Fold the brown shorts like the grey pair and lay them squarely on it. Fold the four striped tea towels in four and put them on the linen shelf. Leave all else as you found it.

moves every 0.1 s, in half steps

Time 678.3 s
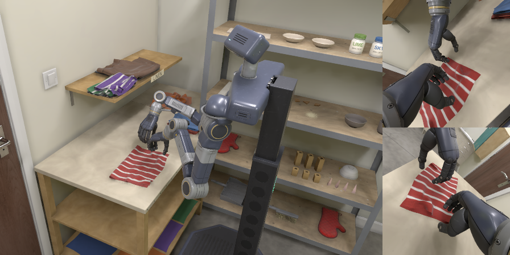C530 R460742622496600498460497409040t515519624i521574625m504574625r487575621l472577609e539716628 L477738594496600501581504441045t515483624i521424625m504423625r488423621l473421609e522726511

R477508490498492499500 L508510546502468499500
R477508490499492498500 L506510546502468499500
R475510490500494500500 L505512544501470498500
R472512489500494500500 L505514544501470498500
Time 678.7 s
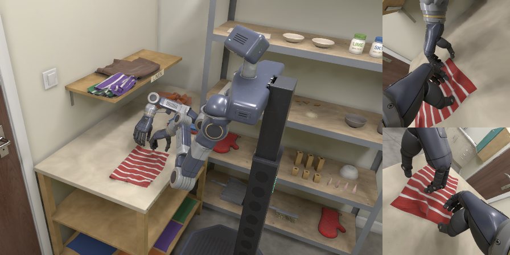C530 R454744620497600497465496407040t515519624i521574625m504574625r487575621l472577609e534712629 L478741604497600501592503462045t515483624i521424625m504423625r488423621l473421609e509722520

R471512485501492498500 L504522547499468498500
R469512485501492498500 L502530547499470498500
R472510489501494498500 L501528537499476498500
R479506491502496499500 L500522525500482500500
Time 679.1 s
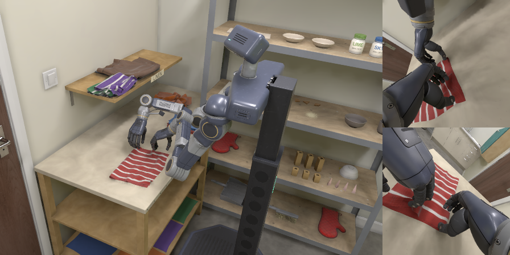C530 R447747617500600498470498405040t515519624i521574625m504574625r487575621l472577609e527706629 L478747613498600500598502482045t515483624i521424625m504423625r488423621l473421609e503719532

R490502494 L501512512
R499500496 L502502501502498499500
R503498497500500500500
hold
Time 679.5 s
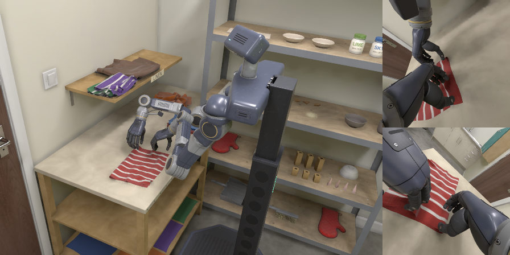C530 R447748617500600499470499405040t515519624i521574625m504574625r487575621l472577609e525705629 L478748614498600500599502485045t515483624i521424625m504423625r488423621l473421609e502718534

L502502499
L500506500498502501500
L500510500496502501500e492494502
L501516502496502499500
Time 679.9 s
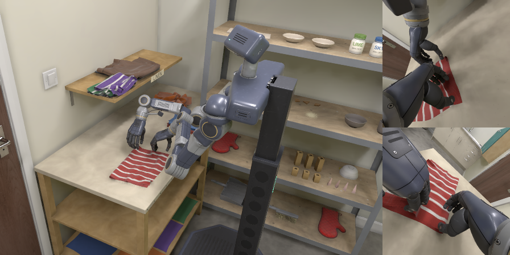C530 R447747617500600499470498405040t515519624i521574625m504574625r487575621l472577609e525705629 L478749614498600498599502483045t515483624i521424625m504423625r488423621l473421609e502718534

L501522502496504499500
L501524502496504501500
L502524499496504501500
R502498499 L502518499
